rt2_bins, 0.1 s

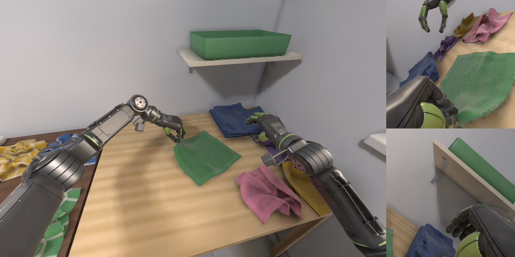R 558 -223 936, 69 20 -70, 67 21 72, 36, tips 15 21 124, 21 72 125, 4 73 125, -12 73 122, -28 75 109. L 597 67 847, 6 -17 -98, -7 98 -18, 1, tips 12 -36 125, 18 -53 126, 3 -52 126, -13 -47 122, -27 -49 109. Base. Head 0 38. Camera 108 -1 1292, 79 0 -62, 0 -100 0

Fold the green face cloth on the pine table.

0 128 128 128 128 128 128 159 128 128 128 128 128 128 128 128 128 128 128 128 128 128 128 130 126 128 128 128 127 255 128 128 128 128 128 128 128 128 128 128 128 128 128 128 128 126 128 129 128 128
